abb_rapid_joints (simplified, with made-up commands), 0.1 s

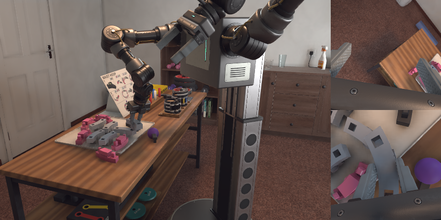R joints 92 2 -135 126 -74 -17 108, 360 -221 110, 11 -38 -92, -97 -26 0, 33. L joints 18 136 -7 144 -24 -1 -22, 420 376 521, 73 -16 -66, -3 -98 21, 110. Torso joints 781. Base. Camera 698 1063 597, -35 -88 -31, -93 37 0
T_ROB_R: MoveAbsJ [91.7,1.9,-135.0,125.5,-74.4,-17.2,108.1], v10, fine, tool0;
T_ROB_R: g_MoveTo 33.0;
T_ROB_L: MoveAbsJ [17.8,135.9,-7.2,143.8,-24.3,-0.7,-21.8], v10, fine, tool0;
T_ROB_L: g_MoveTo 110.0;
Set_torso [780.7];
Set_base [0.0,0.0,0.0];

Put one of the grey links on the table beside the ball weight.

T_ROB_R: MoveAbsJ [91.0,-5.9,-130.0,118.7,-74.9,-8.3,115.6], v400, fine, tool0;
T_ROB_R: g_MoveTo 0.9;
T_ROB_L: MoveAbsJ [17.8,136.0,-7.1,143.8,-24.3,-0.7,-21.7], v10, fine, tool0;
Set_base [0.3,0.0,0.0];
